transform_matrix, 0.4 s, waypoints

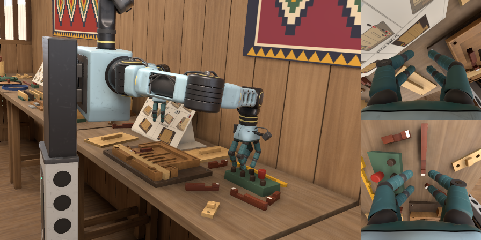R 438 -329 921, 0 0 -100, -96 -28 0, 29, tips 19 -23 131, 19 22 131, -19 22 131, -19 -22 131. L 381 299 935, -1 0 -100, -42 -91 0, 26, tips 19 21 131, 19 -21 131, -19 -20 131, -19 20 131. Base. Camera -259 -1290 1313, 42 88 -22, 91 -41 6
right matrix: 0.284 -0.959 0.003 0.438 -0.959 -0.284 -0.001 -0.329 0.002 -0.002 -1.000 0.921; gripper: 0.029; thumb: 0.019 -0.023 0.131; index: 0.019 0.022 0.131; middle: -0.019 0.022 0.131; ring: -0.019 -0.022 0.131
left matrix: 0.908 -0.418 -0.006 0.381 -0.418 -0.908 -0.002 0.299 -0.004 0.004 -1.000 0.935; gripper: 0.026; thumb: 0.019 0.021 0.131; index: 0.019 -0.021 0.131; middle: -0.019 -0.020 0.131; ring: -0.019 0.020 0.131
base: 0.000 0.000 0.000

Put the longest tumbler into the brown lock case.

right matrix: 0.276 -0.961 0.001 0.432 -0.961 -0.276 -0.002 -0.339 0.002 0.000 -1.000 0.828; index: 0.019 0.023 0.131; middle: -0.019 0.023 0.131
left matrix: 0.908 -0.418 -0.006 0.381 -0.418 -0.908 -0.003 0.299 -0.004 0.005 -1.000 0.934; index: 0.019 -0.020 0.131; middle: -0.019 -0.021 0.131
